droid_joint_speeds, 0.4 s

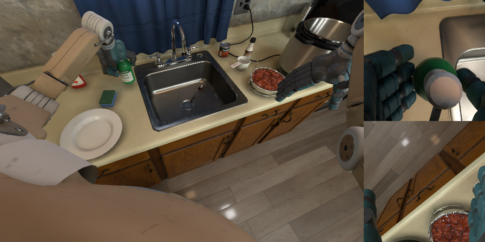R joints 57 16 62 19 -117 -81, 661 -241 1108, 0 0 -100, 0 100 0, 156, tips 0 -96 181, 43 93 184, 14 93 184, -14 93 184, -43 93 184. L joints 19 53 89 -146 86 -47, 572 596 1059, 36 30 -88, 64 -77 1, 64, tips 0 64 180, 43 -26 183, 14 -26 183, -14 -26 184, -43 -26 183. Torso joints 668. Camera 87 34 1554, 51 23 -83, 41 -91 0

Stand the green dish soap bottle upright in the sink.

[0.00, 0.00, 0.00, 0.00, 0.00, 0.00, 0.00, 0.000, 0.000, 0.000, 0.000, 0.000, 0.000, 0.000, 0.000, 0.000, 0.000, 0.000, 0.000, 0.000, 0.000, 0.000, -0.03, -0.20, 0.34, 0.04, 0.07, -0.39, 0.69, 0.000, 0.000, 0.000, 0.000, 0.000, 0.000, 0.000, 0.000, 0.000, 0.000, 0.000, 0.000, 0.000, 0.000, 0.000, 0.000]
